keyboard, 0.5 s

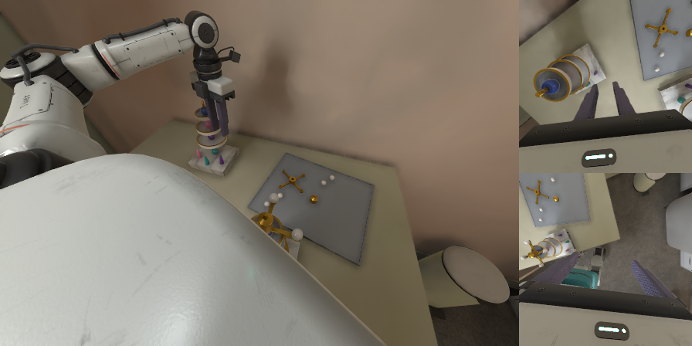R 308 88 -24, 0 100 0, 71 0 -70, 128. L -131 338 492, -1 100 0, 77 1 -64, 36. Base. Head 45 49. Camera 562, 0 75 66, 100 0 0

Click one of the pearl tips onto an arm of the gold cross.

L> d84 f65 s51 e4 x4
